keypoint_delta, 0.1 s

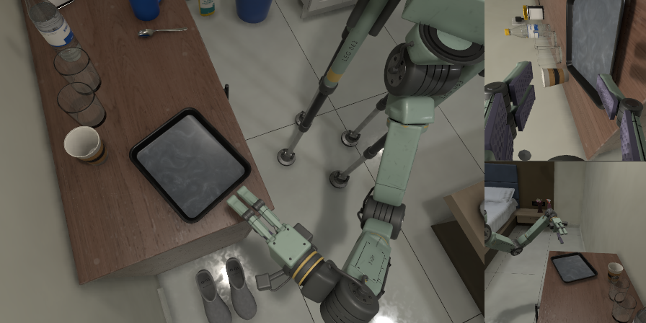R 36 586 116, -66 29 69, 20 96 -21, 66. Camera 694, 5 94 34, 100 -6 0

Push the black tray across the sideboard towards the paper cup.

R504477495497486503502514497
